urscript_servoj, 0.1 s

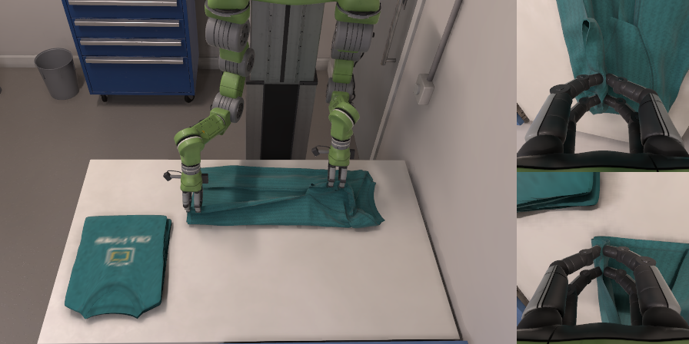R joints 22 -25 42 97 142 125 -62, 430 -313 59, 26 0 -97, -96 5 -26, 0, tips 18 -8 145, 18 7 143, -18 8 144, -18 -8 144. L joints -8 -43 48 115 128 133 132, 361 167 106, 26 1 -96, -96 11 -26, 0, tips 19 9 144, 18 -7 143, -18 -8 144, -18 8 144. Torso joints 727. Base. Camera 1396 -152 1336, -66 3 -75, 2 100 3
servoj([0.3885, -0.4312, 0.7286, 1.6971, 2.4832, 2.1768, -1.0738]) # right
rq_move(255) # right
set_thumb([0.018, -0.008, 0.145]) # right
set_index([0.018, 0.007, 0.143]) # right
set_middle([-0.018, 0.008, 0.144]) # right
set_ring([-0.018, -0.008, 0.144]) # right
servoj([-0.1481, -0.7563, 0.8408, 2.0152, 2.2409, 2.3212, 2.3102]) # left
rq_move(255) # left
set_thumb([0.019, 0.009, 0.144]) # left
set_index([0.018, -0.007, 0.143]) # left
set_middle([-0.018, -0.008, 0.144]) # left
set_ring([-0.018, 0.008, 0.144]) # left
set_torso([0.727])
set_base([0.000, 0.000, 0.0000])

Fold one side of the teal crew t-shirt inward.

servoj([0.3745, -0.4083, 0.7586, 1.6577, 2.4316, 2.2367, -1.0904]) # right
set_thumb([0.018, 0.021, 0.124]) # right
set_index([0.018, -0.032, 0.114]) # right
set_middle([-0.018, -0.032, 0.113]) # right
set_ring([-0.018, 0.033, 0.113]) # right
servoj([-0.1382, -0.7274, 0.9513, 1.9150, 2.1578, 2.4430, 2.2218]) # left
set_thumb([0.018, -0.020, 0.124]) # left
set_index([0.018, 0.032, 0.113]) # left
set_middle([-0.018, 0.033, 0.113]) # left
set_ring([-0.018, -0.033, 0.113]) # left
set_base([0.000, 0.000, 0.0001])
